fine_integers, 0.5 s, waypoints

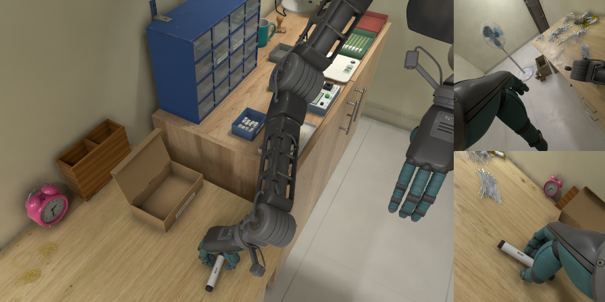R 595 -332 -14, 0 0 -100, 19 -98 0, 30, tips 15 25 124, 24 70 125, 6 69 125, -10 40 66. L 457 -47 315, 0 0 -100, -100 0 0, 96, tips 15 12 123, 21 -106 124, 4 -106 125, -13 -107 122. Base. Camera 934 -108 786, -60 -36 -72, -51 86 -1
59542,-33232,-1442,31248,3025,-10,3007,1514,2467,12415,2361,6998,12523,595,6949,12514,-995,4025,6628,45682,-4706,31521,22212,-22210,-16,9600,1509,1201,12308,2107,-10570,12422,398,-10624,12529,-1253,-10686,12156,0,0,0

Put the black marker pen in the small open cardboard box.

59539,-33268,-1409,31262,2901,51,2002,1510,2812,12421,2364,6376,12529,595,6323,12520,-1007,3990,6650,45688,-4734,31519,22208,-22201,-12,9600,1509,1201,12308,2108,-10570,12422,398,-10624,12529,-1253,-10686,12156,-7,-43,-2
